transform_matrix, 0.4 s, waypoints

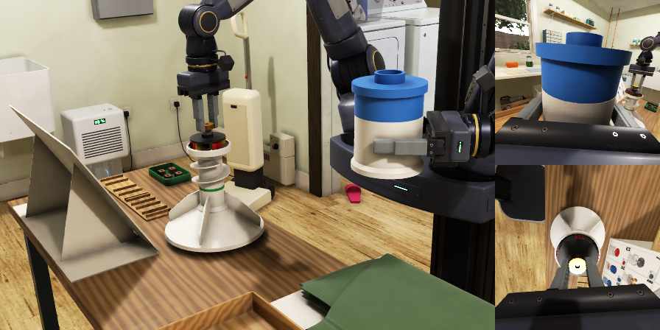R 487 -228 1011, 0 0 -100, 98 19 0, 27. L 461 269 1091, 73 -68 0, -68 -73 0, 98. Base. Camera 1086 877 1356, -50 -80 -34, -83 55 -5
right matrix: -0.189 0.982 -0.001 0.487 0.982 0.189 0.004 -0.228 0.004 0.000 -1.000 1.011; gripper: 0.027
left matrix: 0.003 -0.681 0.732 0.461 -0.002 -0.732 -0.681 0.269 1.000 0.001 -0.003 1.091; gripper: 0.098
base: 0.000 0.000 0.000

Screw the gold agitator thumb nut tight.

right matrix: 0.649 0.761 0.001 0.486 0.761 -0.649 0.003 -0.228 0.003 -0.001 -1.000 1.010; gripper: 0.000
left matrix: 0.002 -0.682 0.732 0.461 -0.001 -0.732 -0.682 0.269 1.000 0.001 -0.002 1.091; gripper: 0.088
